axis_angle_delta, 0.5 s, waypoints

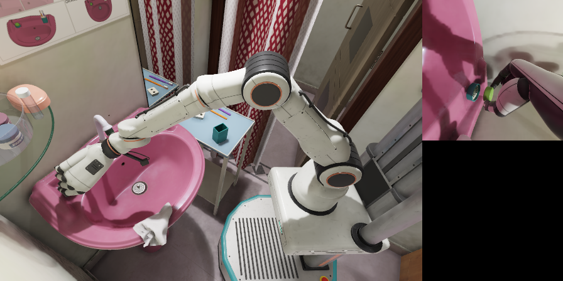R 883 -43 877, 77 -27 -58, 33 94 0, 24, tips 21 36 176, 22 97 178, 9 64 89, -14 60 79, -31 59 72. Base. Camera 478 379 1572, -8 -65 -75, -100 4 7

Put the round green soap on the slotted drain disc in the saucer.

position: 0.4 -0.1 -1.2; rotation: 0.12 -0.90 0.41 0.7; gripper: 0.8; thumb: 0.1 1.0 -0.2; index: 0.2 -1.0 -0.2; middle: 0.0 0.0 0.0; ring: 0.0 0.0 0.0; little: 0.1 0.0 0.0
base: 0.1 -0.1 0.0
